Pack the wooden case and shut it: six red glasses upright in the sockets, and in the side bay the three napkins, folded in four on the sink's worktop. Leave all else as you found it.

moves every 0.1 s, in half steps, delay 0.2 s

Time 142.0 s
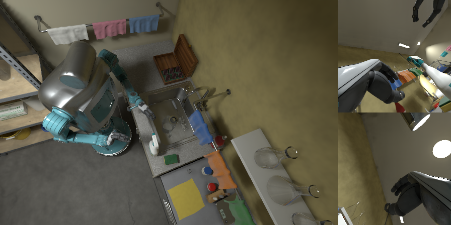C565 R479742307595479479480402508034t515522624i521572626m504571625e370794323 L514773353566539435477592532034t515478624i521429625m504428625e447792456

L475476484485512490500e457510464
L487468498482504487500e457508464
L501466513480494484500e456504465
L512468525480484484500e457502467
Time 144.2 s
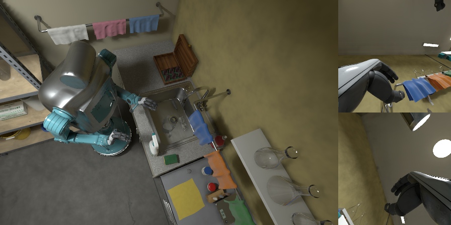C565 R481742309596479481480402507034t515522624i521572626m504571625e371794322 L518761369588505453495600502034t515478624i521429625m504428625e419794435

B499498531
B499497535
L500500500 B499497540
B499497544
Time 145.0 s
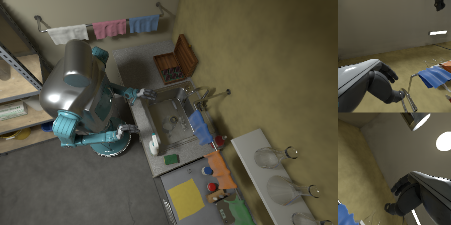C565 R492742325598479501479402503034t515522624i521572626m504571625e382794314 L517761392596505473495600501034t515478624i521429625m504428625e405795436

B498495562
B498495566
B498495569
B498495571
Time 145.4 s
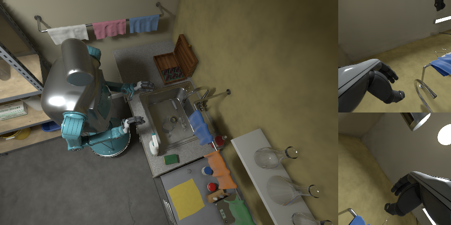C565 R499742340596479519479402499034t515522624i521572626m505571625e393794310 L511761410599505491495600500034t515478624i521429625m504428625e394795433

B498495574
B498494576
B498494578
B497494580
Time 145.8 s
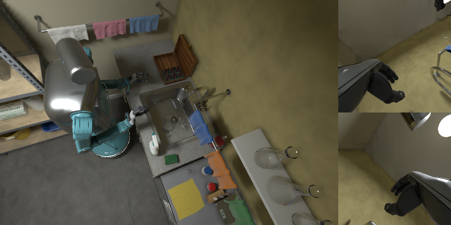C565 R504742360590479539479402495034t515522624i521572626m504571625e407794307 L500761431599505513495600499034t515478624i521429625m504428625e381795428

B497494582
B497494583
B498494584
B498493585
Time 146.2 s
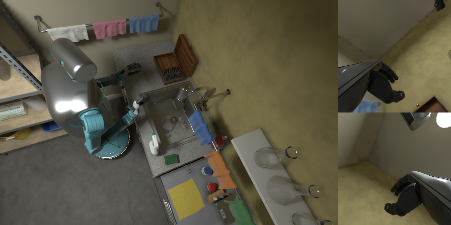C565 R504742382577479560481402490034t515522624i521572626m504571625e423794308 L483761451593505536495600498034t515478624i521429625m504428625e368795418

B498493586
B497494586
B497494585
B497494585
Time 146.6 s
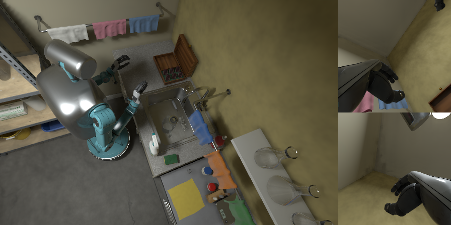C565 R499742406559479578485402485034t515522624i521572626m504571625e439794313 L460761466580505559496600497034t515478624i521429625m504428625e358795405

B498494585
B498493584
B498493582
B497494581
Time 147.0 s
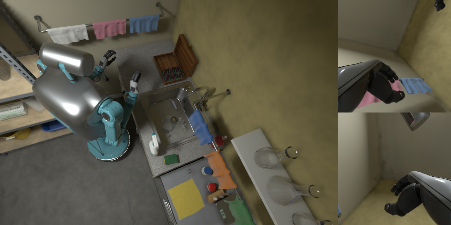C565 R486742427537479591489402482034t515522624i521572626m504571625e453794322 L433761475562505578497600496034t515478624i521429625m504428625e350795390

B497495580
B498494578
B498494576
B498495573
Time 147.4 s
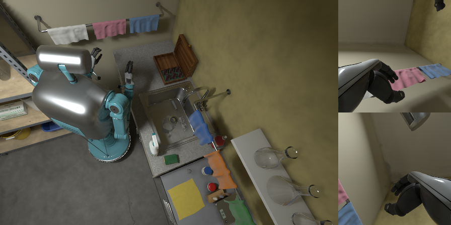C565 R470742444513479597494402480034t515522624i521572626m504571625e465794334 L407761477541505591498600495034t515478624i521429625m504428625e348795374

B498495571
B498495568
B498495565
B498495562
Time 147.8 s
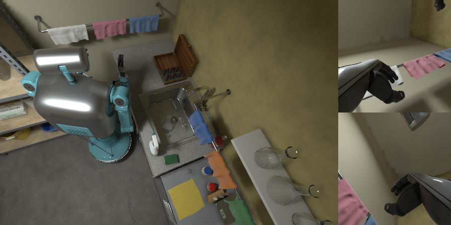C565 R452742455491479597499402479034t515522624i521572626m504571625e472794346 L383761474519505598500600495034t515478624i521429625m504428625e349795359

B498496558
B498496555
B498496551
B498496547
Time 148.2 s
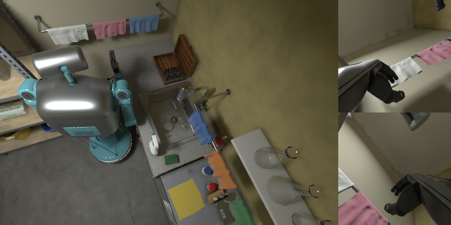C565 R436742461472479594503402479034t515522624i521572626m504571625e476794358 L364761466500505600500600495034t515478624i521429625m504428625e353795347

B499497543
B499498539
B499498534
B499498530
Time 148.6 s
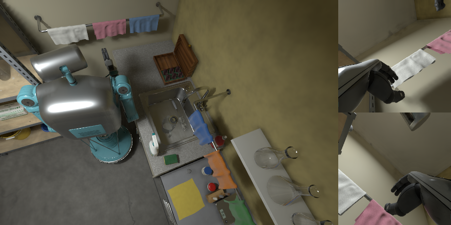C565 R422742464459479589506402480034t515522624i521572626m504571625e477794368 L351761458485505599501600495034t515478624i521429625m504428625e357795339

B499498526
B499498521
B499498516
B500499511
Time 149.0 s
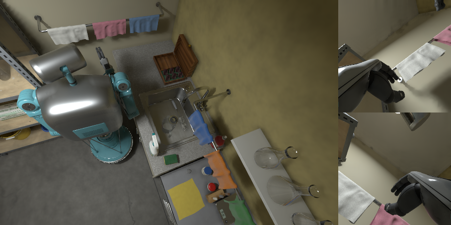C565 R413742464450479584508402480034t515522624i521572626m504571625e477794374 L343761452476505597502600495034t515478624i521429625m504428625e360795334

B500500507
hold
hold
hold
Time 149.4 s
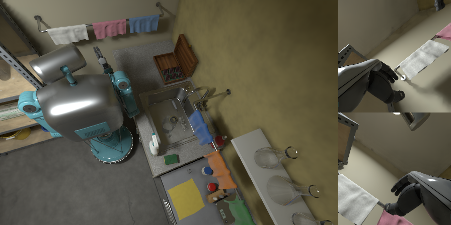C565 R410742464447479582509402481034t515522624i521572626m504571625e477794376 L340761449472505596502600495034t515478624i521429625m504428625e362795332

hold
hold
R494504506504500503500 L502498503505500502500
R488508511508500502500 L504496507512502505500
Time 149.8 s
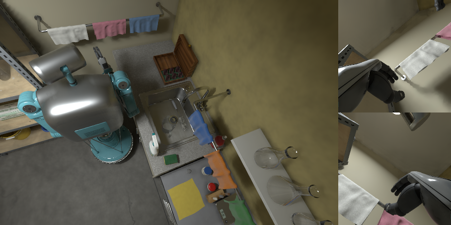C565 R410742464447479582508402481034t515522624i521572626m504571625e477794376 L340761449472505596502600495034t515478624i521429625m504428625e362795332

R479512521514500504500 L504494516518502508500
R473514526516498505500e484510554 L504494520522502511500
R469518531520498507500e486510570 L508490523527504512500
R468520534521498509500e485506579 L509488525530504513500
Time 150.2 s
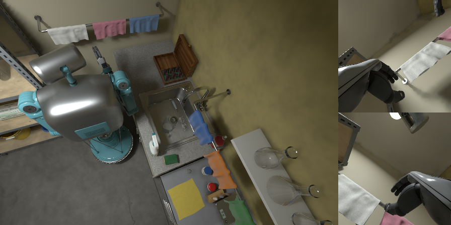C565 R406744467447472580511404474034t515522624i521572626m504571625e475795381 L340760451473494596498600505034t515478624i521429625m504428625e359795335

R466522537521500509500e480502584 L509490525531504515500
R464522538522500506500e477496586 L507490526531504515500e459500562
R464520538522498506500e472492586 L508488527531506515500e453496567
R465516540520498507500e469486584 L508488530530504513500e451490573
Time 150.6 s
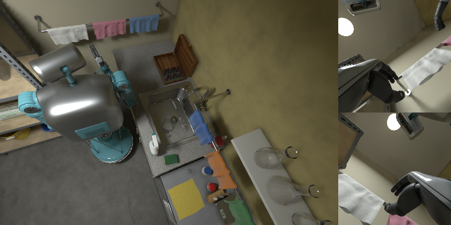C565 R400747474449456574517410459034t515522624i521572626m504571625e471796397 L343757456477471593488596527034t515478624i521429625m504428625e352797345

R468512541515500506500e469482577 L505488534530504513500e455484580
R470508542511500503500 L503488539527504512500e470478585
R474504540507500501500 L497490545519502510500e482476579
R477500538 L492492548510502506500
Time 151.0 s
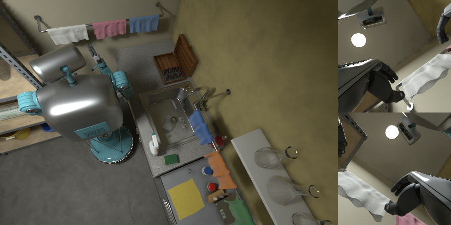C565 R393750482451444567521418448034t515522624i521572626m505571625e464794414 L344753462484449584480585548034t515478624i521429625m504428625e343795361

R482500533500500500500 L489494545
R485498527 L489496538500500500500
R488498520 L492498527
R493498516 L495498519
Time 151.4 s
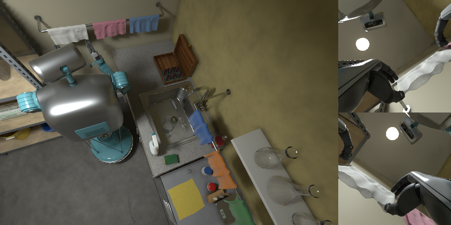C565 R388750490451442566522419445034t515522624i521572626m504571625e458790423 L343751472487442580478581555034t515478624i521429625m504428625e340790376

hold
hold
L500500500
hold
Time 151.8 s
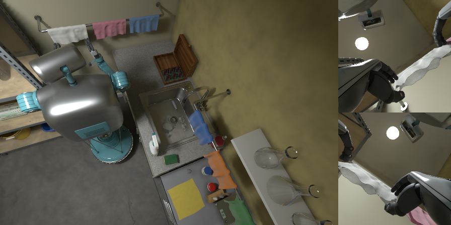C565 R387750492451442566522419445034t515522624i521572626m504571625e455788426 L342751475486442580478581555034t515478624i521429625m504428625e340788380

hold
R499496503 L500494500
R498488505 L502488499
R499484503 L502484499
R500482500 L500482500
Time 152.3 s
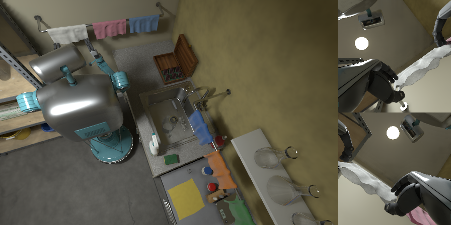C565 R387750492451443566522419446034t515522624i521572626m505571625e455789426 L342751475487442581478581554034t515478624i521429625m504428625e340788380

R500482500 L499480498
R500480500 L500482500
R500482500 L500482500
R500484500 L500482500
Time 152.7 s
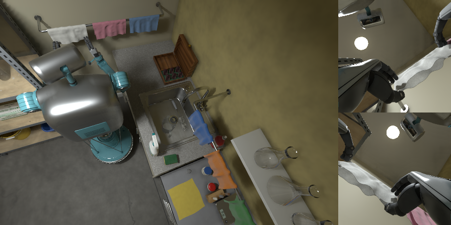C565 R387746493451443566522419446034t515522624i521572626m504571625e455788426 L342747475486442581478581554034t515478624i521429625m504428625e340788379

R500490500
hold
L500500500
hold
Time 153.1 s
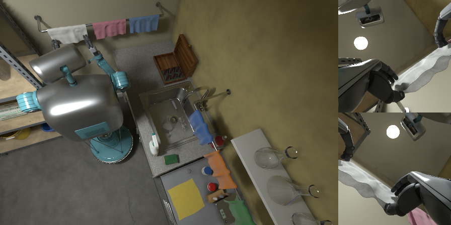C565 R387743493451443566522419446034t515522624i521572626m504571625e456788426 L342744475486442581478581554034t515478624i521429625m504428625e339788379

hold
hold
hold
hold
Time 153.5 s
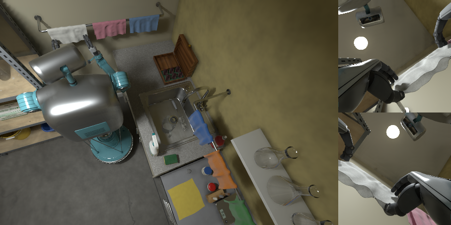C565 R387743493451443566522419446034t515522624i521572626m504571625e456788426 L342744475486442581478581554034t515478624i521429625m504428625e339788379

R499502503i500499500 L499502503m500501500
R498504505t500507499i500495499m500499500 L499504503502500499500t500493499i500505499m500502499
R498506505t500502500i500497500 L499506503t500498500i501503500m500502500
R497506504t500504500i500495500m500493500 L498506505t500495500i501505500m500507500
